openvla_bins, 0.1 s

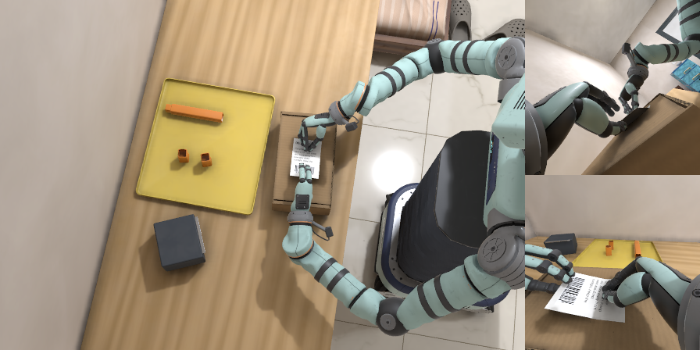R 119 -74 1798, -24 85 47, -93 -34 12, 0, tips 12 32 104, 18 39 105, 4 39 103. L 112 -7 1762, 3 -65 76, 1 76 65, 20, tips 13 -20 105, 18 -53 106, 3 -53 105. Base. Camera 2567, -2 -30 -95

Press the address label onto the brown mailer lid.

128 128 128 128 128 128 0 128 128 128 128 128 128 128 128 128 127 129 128 128 128 128 61 128 128 128 128 128 128 128 128 128 128 128 128
